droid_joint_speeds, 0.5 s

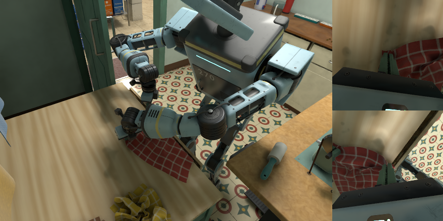R joints 91 56 -80 139 70 -93 137, 333 -209 237, 0 1 -100, -82 -57 0, 2. L joints 104 -10 -100 55 98 -59 -44, 504 -175 180, -9 -37 -92, -97 26 -2, 3. Torso joints 389. Base. Camera 875 403 974, -54 -50 -68, -70 71 4

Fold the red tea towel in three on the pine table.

[0.00, 0.00, 0.00, 0.00, 0.00, 0.00, 0.00, 1.00, 0.00, 0.01, 0.00, 0.02, -0.01, 0.00, 0.02, 1.00, 0.000, 0.000, 0.000, 0.000]
